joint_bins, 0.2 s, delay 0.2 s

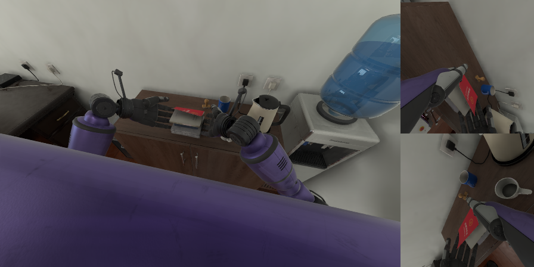R joints 29 10 -51 125 16 -73 153, 624 182 194, 28 96 -5, 56 -21 -81, 54, tips 98 182 130, 47 255 166, 8 269 178, -30 256 168, -69 215 149. L joints 3 27 6 135 59 -80 112, 622 243 189, 28 -95 -13, -56 -27 78, 52, tips 97 -182 130, 47 -251 169, 8 -270 177, -30 -255 168, -70 -215 149. Torso joints 474. Camera 120 16 683, 59 13 -80, 22 -98 0

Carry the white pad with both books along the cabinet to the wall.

125 126 128 125 125 137 130 81 128 128 128 128 128 128 128 128 128 127 127 130 128 128 128 125 124 128 128 128 133 128 79 128 128 128 128 128 128 128 129 129 127 129 129 128 128 128 128
